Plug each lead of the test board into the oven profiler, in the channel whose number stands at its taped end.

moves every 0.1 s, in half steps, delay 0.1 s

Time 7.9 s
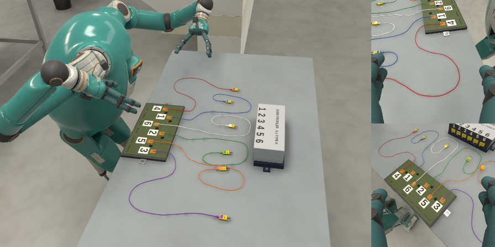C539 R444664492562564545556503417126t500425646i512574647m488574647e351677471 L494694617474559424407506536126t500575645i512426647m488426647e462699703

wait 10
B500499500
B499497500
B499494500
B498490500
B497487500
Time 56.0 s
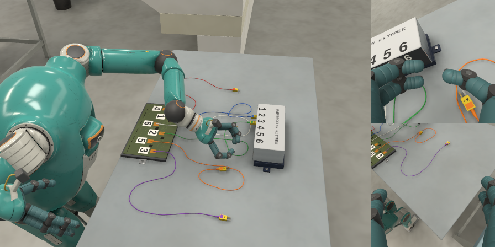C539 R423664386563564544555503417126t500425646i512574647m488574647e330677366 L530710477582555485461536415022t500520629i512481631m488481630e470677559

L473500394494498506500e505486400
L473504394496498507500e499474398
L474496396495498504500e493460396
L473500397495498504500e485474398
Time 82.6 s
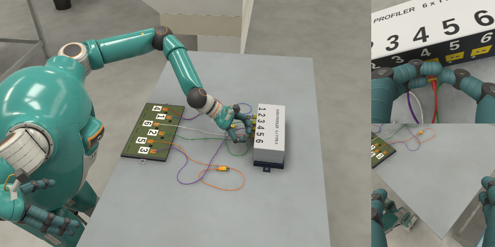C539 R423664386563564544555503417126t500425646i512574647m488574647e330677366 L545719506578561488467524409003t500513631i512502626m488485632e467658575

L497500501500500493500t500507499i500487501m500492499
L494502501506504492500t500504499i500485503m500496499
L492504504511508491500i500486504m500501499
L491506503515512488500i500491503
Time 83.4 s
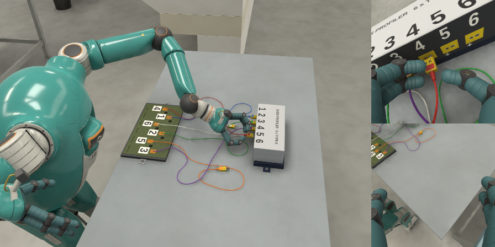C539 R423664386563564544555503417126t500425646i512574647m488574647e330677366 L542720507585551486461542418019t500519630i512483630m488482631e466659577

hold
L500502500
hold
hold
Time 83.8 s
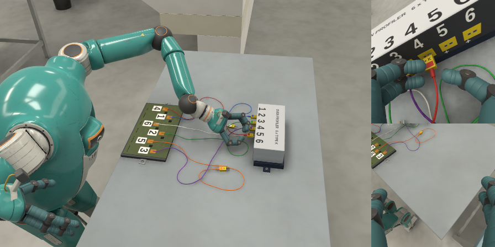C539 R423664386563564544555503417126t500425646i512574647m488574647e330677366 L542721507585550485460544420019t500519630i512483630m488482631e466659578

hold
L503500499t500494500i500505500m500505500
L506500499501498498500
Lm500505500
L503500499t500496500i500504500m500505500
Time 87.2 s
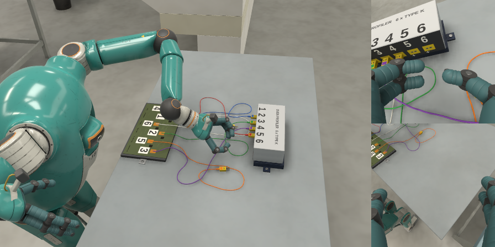C539 R423664386563564544555503417126t500425646i512574647m488574647e330677366 L525711486581559498475531408022t500520629i512482630m488481630e471654560

L465538440493486507500
L477550463497490505500
L490546483
L497532493
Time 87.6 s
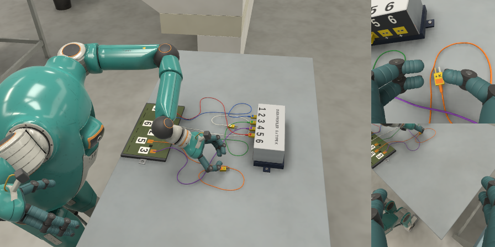C539 R423664386563564544555503417126t500425646i512574647m488574647e330677366 L519720474578563503483526405022t500520629i512481630m488481630e473661545

L500516500
hold
hold
hold
L502508501499498502500
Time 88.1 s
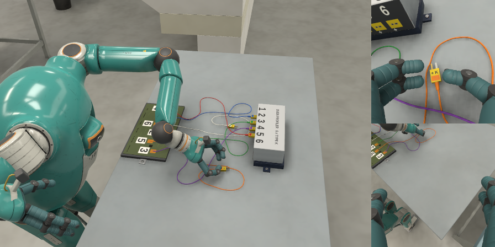C539 R423664386563564544555503417126t500425646i512574647m488574647e330677366 L519723474578562503483526405022t500520629i512481630m488481630e473664544

L503518502
L503524499500498500500
L503522499
L502518501
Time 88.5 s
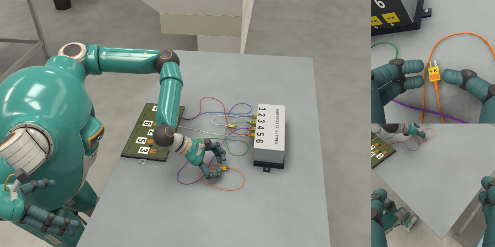C539 R423664386563564544555503417126t500425646i512574647m488574647e330677366 L519727474578563504484526405022t500520629i512481630m488481630e473666543

L500514500
hold
L500506500500500500500
Lt500501501
hold
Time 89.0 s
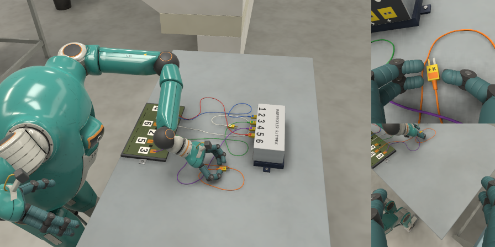C539 R423664386563564544555503417126t500425646i512574647m488574647e330677366 L520728475578562503484525404022t500519629i512481630m488481630e473668543

Lt500496501i500504500m500504500
Lt500495501i500505500m500505500
hold
Lt500496500i500505500m500505500
Lt500497500i500505500m500505500
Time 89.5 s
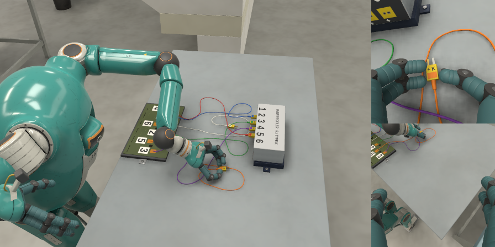C539 R423664386563564544555503417126t500425646i512574647m488574647e330677366 L519728474578563503484525404014t500515630i512485630m488485630e473668543

L499504502t500497500i500505500m500505500
Lt500502500i500505500m500500499
Li500505500m500499500
Li500505500
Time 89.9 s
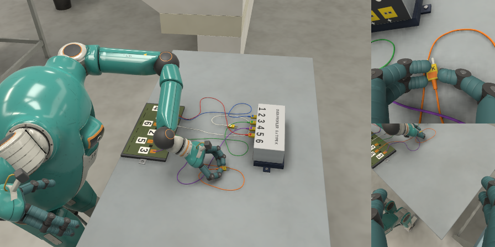C539 R423664386563564544555503417126t500425646i512574647m488574647e330677366 L519728475578562504485525404009t500514630i512490630m488486631e473668543

Li500505500
Li500505500
Li500505500
Lt500497499i500501499m500502500
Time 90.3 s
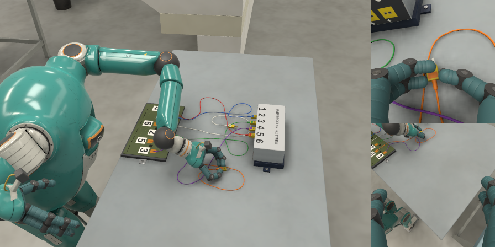C539 R423664386563564544555503417126t500425646i512574647m488574647e330677366 L520728475578562504485525404008t500515629i512496631m488486630e473668543

Lt500490495i500505496m500507497
Lt500485491i500509493m500512494
Lt500484490i500510493m500514493
hold
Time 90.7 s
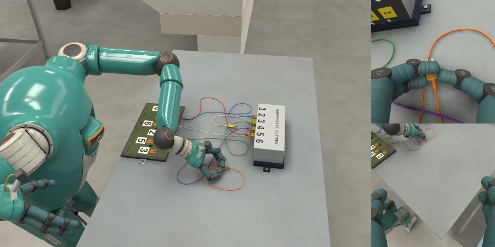C539 R423664386563564544555503417126t500425646i512574647m488574647e330677366 L519729475578562504484525404004t500513629i512499629m488486630e473668543

L499494502t500485490i500506497m500516492
L501484503t500485490
L502470501t500486491i500505497m500516492
L501462498t500490494i500502499m500513494
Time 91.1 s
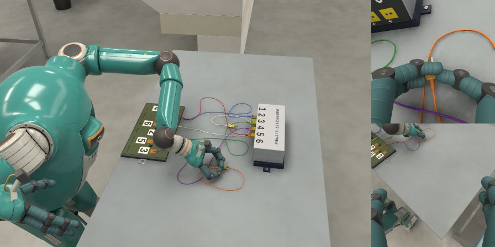C539 R423664386563564544555503417126t500425646i512574647m488574647e330677366 L519727475578563504484525405000t500511629i512503627m488484632e473667543

L500464500t500493496i500500501m500510496
L500470500
L500482500
Lt500492495i500501499m500511495
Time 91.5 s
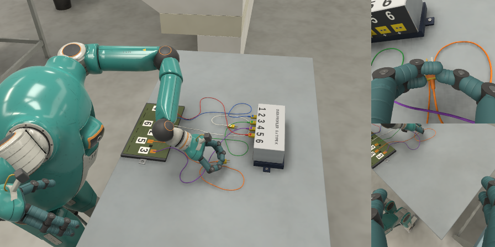C539 R423664386563564544555503417126t500425646i512574647m488574647e330677366 L519720475578563504484525405001t500512630i512503628m488485632e473662544

hold
hold
L508498513
L519496530500504500500
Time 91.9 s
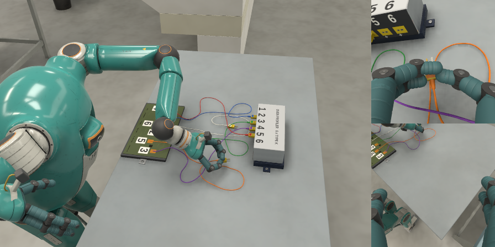C539 R423664386563564544555503417126t500425646i512574647m488574647e330677366 L519719475578563504484525405001t500512630i512503628m488485632e473662544

L528494551500510500500
L534496567502516501500
L540500580502520501500
L546504582502520501500
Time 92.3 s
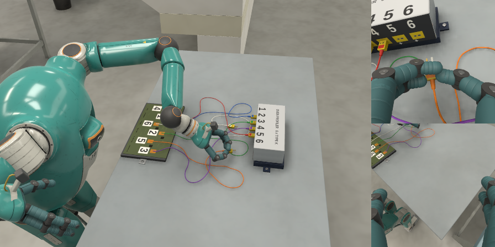C539 R423664386563564544555503417126t500425646i512574647m488574647e330677366 L526718487578563497476526406001t500512630i512503628m488485632e472660556

L554506563502516501500
L557508536500510500500e491494528
L547508513e499498502
L533502501
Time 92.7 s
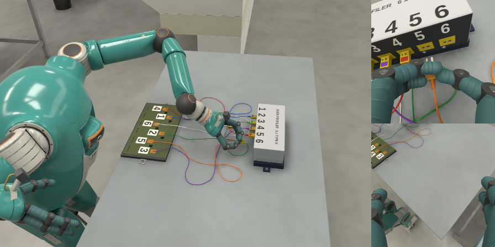C539 R423664386563564544555503417126t500425646i512574647m488574647e330677366 L536719498577563490467526409001t500512630i512503628m488485632e469658570

L516504498
hold
hold
hold
L501500498503500499500
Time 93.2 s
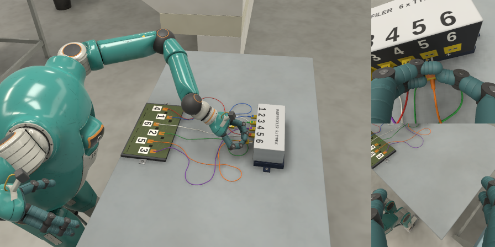C539 R423664386563564544555503417126t500425646i512574647m488574647e330677366 L540719498577563490467526409001t500512630i512503628m488485632e469658569

L507500497504500501500t500491494i500502499
L507500497
L506500499
L506500499
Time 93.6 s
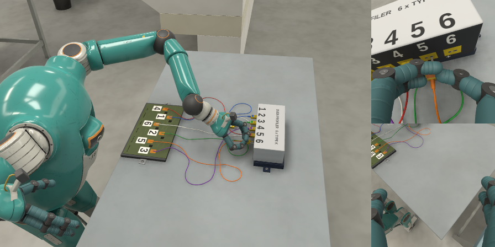C539 R423664386563564544555503417126t500425646i512574647m488574647e330677366 L541720498577563491466527410001t500512630i512503628m488485632e469658568

L506500499
hold
L503500499
hold
L503500499
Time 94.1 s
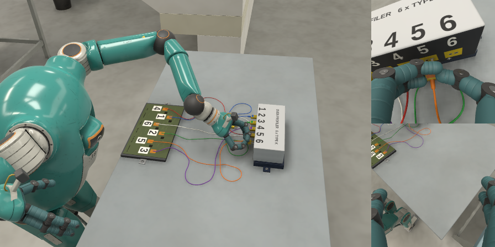C539 R423664386563564544555503417126t500425646i512574647m488574647e330677366 L542719497577563491467527410001t500512630i512503628m488485632e469658567

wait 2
L504500501t500488492i500504497m500513494
L506500499t500487491i500505496m500514493
L506500499t500485490i500506496m500516493
L507500500t500484488i500507495m500517491
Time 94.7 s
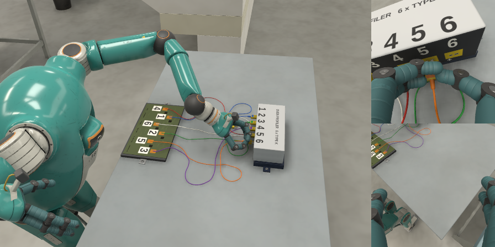C539 R423664386563564544555503417126t500425646i512574647m488574647e330677366 L543719497577563491467527410000t500511630i512503628m488485632e470658567

L508500498t500483487i500508494m500519490
hold
hold
Lt500484488m500520489
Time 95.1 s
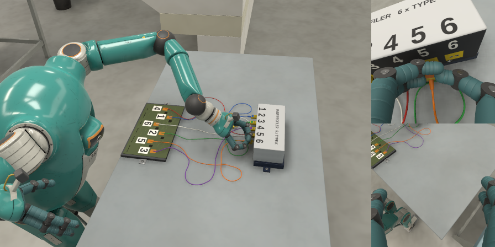C539 R423664386563564544555503417126t500425646i512574647m488574647e330677366 L543719497577564491467527410000t500510629i512504628m488484633e470658567

hold
hold
L500500500
hold
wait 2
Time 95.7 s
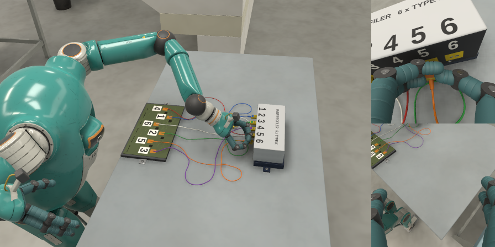C539 R423664386563564544555503417126t500425646i512574647m488574647e330677366 L543719497577563491467527410000t500510629i512504628m488484633e470658567

L503500499499500497500t500485490i500507495m500518490
L503500499499500494500t500493496i500503498m500509496
L501498498499500494500t500501500i500499500m500500501
L500498500499500494500t500502500i500498500m500498500
L500500500499500494500t500503500i500497500m500497500
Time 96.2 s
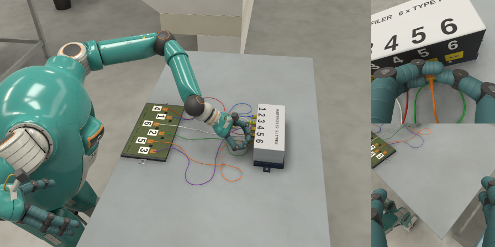C539 R423664386563564544555503417126t500425646i512574647m488574647e330677366 L543719497579561490467528410000t500511630i512504628m488484633e470659567

L500502500500500493500t500504500i500496500m500495500
L494502501503504492500t500507500i500485501m500493499
L491504503507508493500t500505500i500483502m500498498
L489506505512512489500i500485502m500502498
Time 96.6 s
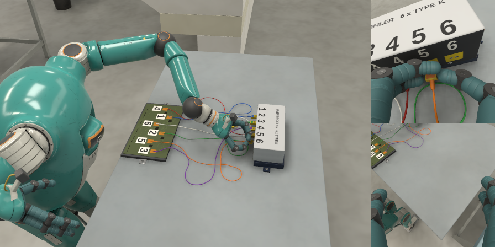C539 R423664386563564544555503417126t500425646i512574647m488574647e330677366 L543719497581557490468530410009t500515630i512499628m488480633e469660568

L489506502516516487500i500491502m500504499
L489506502515516488500m500504499
L491504503510512492500
L493504503505506496500
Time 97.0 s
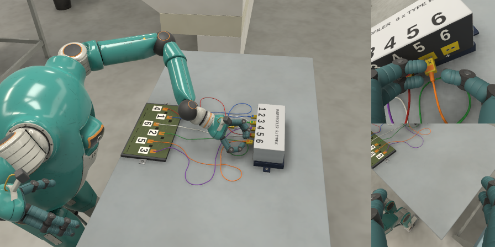C539 R423664386563564544555503417126t500425646i512574647m488574647e330677366 L541720498584552488463541417019t500518630i512485630m488481631e469661570

L497502501501502498500i500499500
hold
hold
L504498501t500495500i500504500m500504500
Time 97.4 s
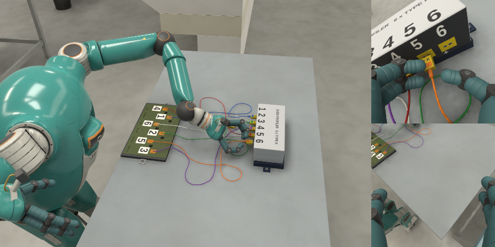C539 R423664386563564544555503417126t500425646i512574647m488574647e330677366 L540721498585550486460544420019t500519630i512483631m488483631e468661571

L506498502500498500500i500505500m500505500
L504498501t500495500i500505500m500505500
L503500499t500496500i500505500m500505500
L503500499t500499500i500501500m500501500
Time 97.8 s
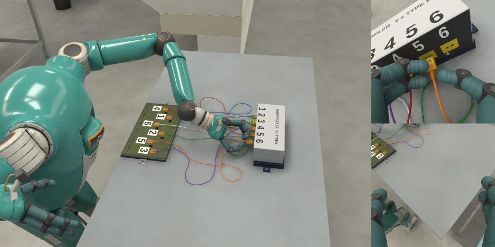C539 R423664386563564544555503417126t500425646i512574647m488574647e330677366 L541720498585550486461544419010t500514630i512487631m488487631e469661571

L503500499t500500499i500502499m500502499
L503500499t500498500i500501500m500502500
L503500499t500499499i500502499m500501499
L506500499t500498499i500503499m500502499
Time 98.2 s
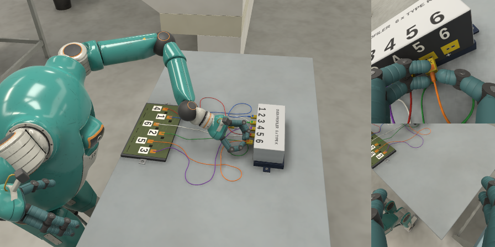C539 R423664386563564544555503417126t500425646i512574647m488574647e330677366 L542720498585550486461544419006t500512629i512489630m488490630e469661570

L510500500t500500499i500501500m500501500
L513500499t500498499i500501500m500501500
L517500497m500501500
L519500496
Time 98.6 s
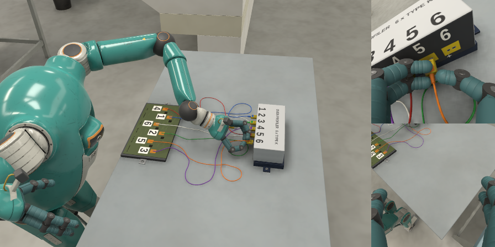C539 R423664386563564544555503417126t500425646i512574647m488574647e330677366 L543720498585550486461544419004t500512628i512491630m488491629e469661570

L519500496
Lm500501501
L514498500
L509498501
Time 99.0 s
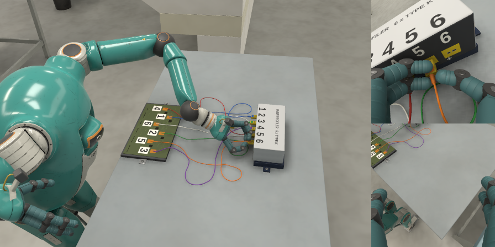C539 R422664386563564544555503417126t500425646i512574647m488574647e330677366 L544721498585551486461544419004t500512628i512491630m488491628e469662569

L504498501
L504500501
L504500501
Lt500497499
hold
L502498501t500498500
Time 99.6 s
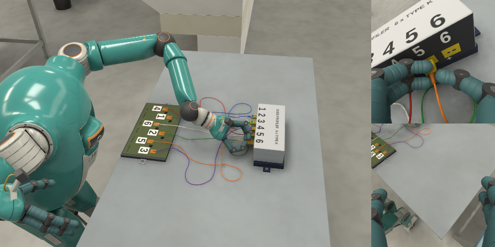C539 R423664386563564544555503417126t500425646i512574647m488574647e330677366 L543720498585550486461544419004t500512628i512491630m488491629e469662569

L487492505t500499500
L469482510499500502500t500501500i500499500m500499500e493478517
L464462521497500505500t500507500i500493500m500493500
L470448540493498510500t500509501i500490501m500490501
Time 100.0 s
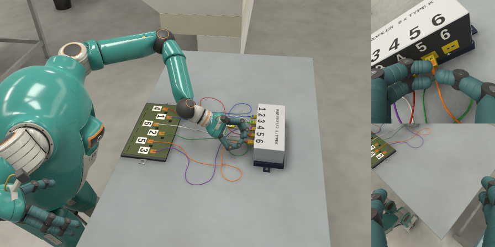C539 R423664386563564544555503417126t500425646i512574647m488574647e330677366 L539718499585551486461543419004t500511628i512491630m488491629e468660571

L477462569491496513500t500508501
L480486593489496517500
L484506603489496517500
L484518598489496517500e447486575
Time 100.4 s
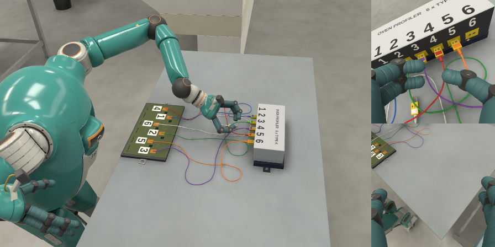C539 R423664386563564544555503417126t500425646i512574647m488574647e330677366 L534711515580558484459533415021t500520629i512482631m488482630e461652586

L486536578491498513500i500499500e460498552
L491548552494500508500
L496548527
L500534510
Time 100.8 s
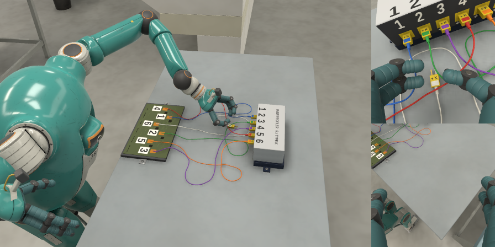C539 R423664386563564544555503417126t500425646i512574647m488574647e330677366 L531718529576563482458525413022t500520629i512481631m488481630e452652598

L500518500
hold
hold
L489498498493492503500
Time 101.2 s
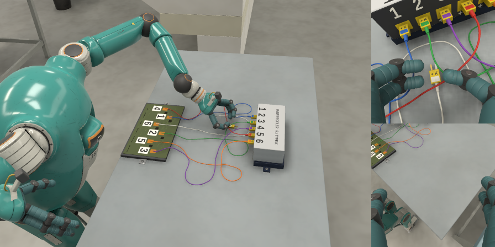C539 R423664386563564544555503417126t500425646i512574647m488574647e330677366 L531723530575563481458525413022t500520629i512481631m488481630e452655599

L478496493485484504500
L472496491479480505500
L473500489478480507500
L480512491482482505500
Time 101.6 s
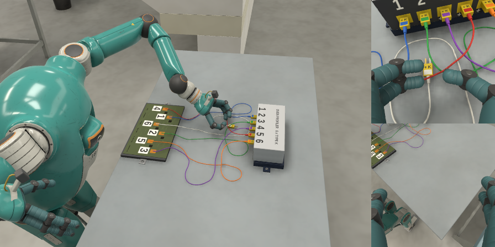C539 R423664386563564544555503417126t500425646i512574647m488574647e330677366 L527722529576563483466516407022t500520629i512481631m488481630e451656600

L484522492486488503500
L491524496e503512499
L497518501
L493510503
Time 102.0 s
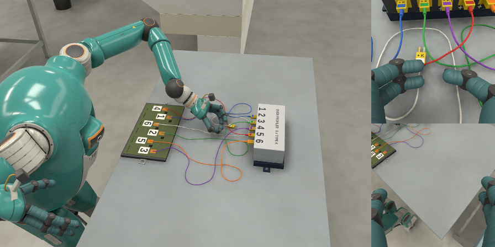C539 R423664386563564544555503417126t500425646i512574647m488574647e330677366 L523727528576563483474505404022t500520629i512481631m488481630e451660600

L488502504
L478500507
L470500509
L467500509
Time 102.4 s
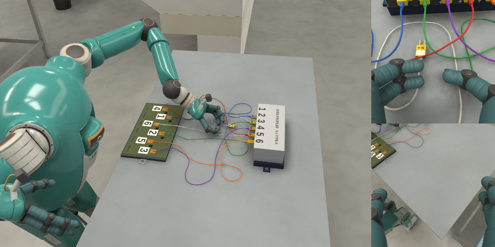C539 R423664386563564544555503417126t500425646i512574647m488574647e330677366 L521727529576563483474505404022t500520629i512481631m488481630e450660601

L467500509500498500500
L467500509
L468500508
L474500506
